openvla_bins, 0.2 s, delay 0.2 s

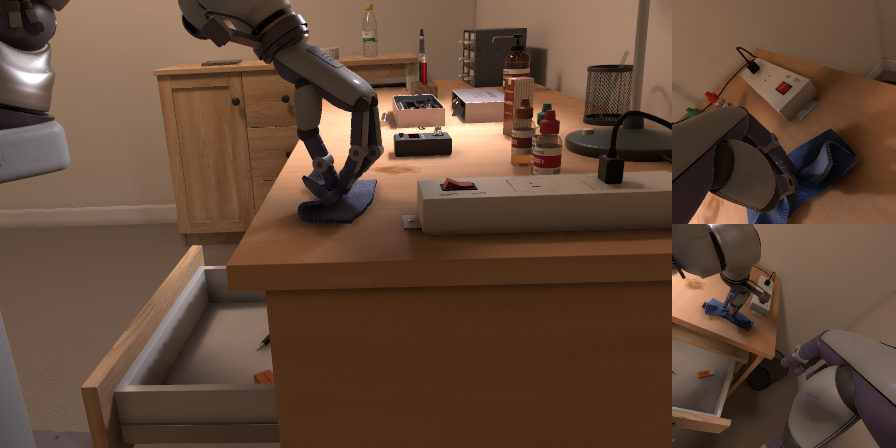R -338 -185 540, 5 95 32, 93 7 -36, 106, tips 16 -12 136, 28 115 137, 5 116 138, -18 116 134. L 0 -52 661, 1 94 33, -96 -9 26, 0, tips 18 -49 135, 23 -63 139, 6 -61 139, -12 -56 134. Camera 942, -5 -95 -32

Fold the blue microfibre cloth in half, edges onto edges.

128 128 128 128 128 128 255 128 128 128 128 128 128 128 128 128 128 128 128 130 128 127 128 129 126 40 127 133 129 128 126 128 128 127 128 128 125 128
